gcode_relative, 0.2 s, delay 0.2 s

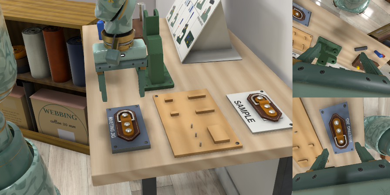R 358 -302 75, 0 1 -100, -97 25 0, 75. L 409 -51 233, 0 0 -100, 0 100 0, 110. Camera 124 -981 499, 34 78 -52, 91 -42 -4

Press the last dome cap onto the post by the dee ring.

T1 G91 G1 X0.5 Y0.0 Z16.8 A0.0 B0.0 C0.0 S110.0
